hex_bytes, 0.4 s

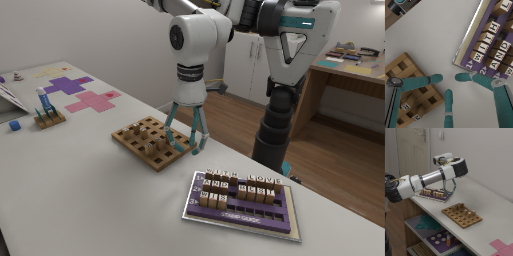R -9 384 474, -2 100 -1, -32 -2 -95, 27, tips 0 -19 199, 18 10 200, -17 10 200. Base. Camera 477, 0 56 83, 100 0 0

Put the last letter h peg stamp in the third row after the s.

66762A7FB806829238D92800800800800800800800800800800800800
